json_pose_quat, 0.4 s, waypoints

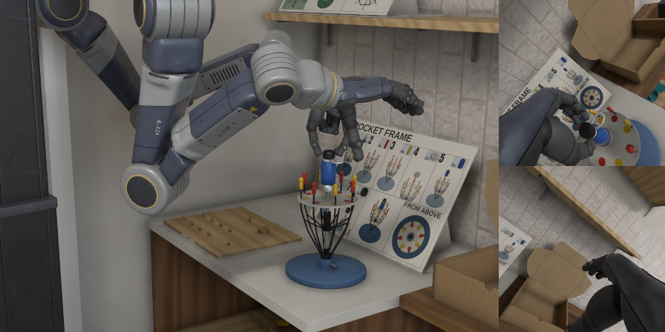R 380 -360 377, 57 -9 -82, 81 -14 57, 96, tips 15 -12 123, 21 106 124, 4 106 125, -13 107 122, -28 104 102. L 532 -84 276, -1 0 -100, -90 44 1, 29, tips 16 -25 124, 24 -69 125, 6 -69 125, -10 -40 62, -21 -38 57. Base. Camera -487 -1110 597, 60 76 -24, 78 -62 0
{"right": {"position": [0.380, -0.360, 0.377], "rotation": [0.230, 0.728, 0.616, 0.195], "gripper": 0.096, "thumb": [0.015, -0.012, 0.123], "index": [0.021, 0.106, 0.124], "middle": [0.004, 0.106, 0.125], "ring": [-0.013, 0.107, 0.122], "little": [-0.028, 0.104, 0.102]}, "left": {"position": [0.532, -0.084, 0.276], "rotation": [0.004, 0.528, -0.849, -0.001], "gripper": 0.029, "thumb": [0.016, -0.025, 0.124], "index": [0.024, -0.069, 0.125], "middle": [0.006, -0.069, 0.125], "ring": [-0.010, -0.040, 0.062], "little": [-0.021, -0.038, 0.057]}, "base": [0.000, 0.000, 0.000]}

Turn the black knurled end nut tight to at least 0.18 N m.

{"right": {"rotation": [0.231, 0.728, 0.616, 0.195]}, "left": {"position": [0.533, -0.085, 0.275], "rotation": [0.003, 0.846, -0.534, -0.002], "gripper": 0.024, "thumb": [0.014, -0.029, 0.125], "index": [0.023, -0.065, 0.126], "middle": [0.006, -0.064, 0.125], "ring": [-0.010, -0.040, 0.066], "little": [-0.021, -0.039, 0.060]}}
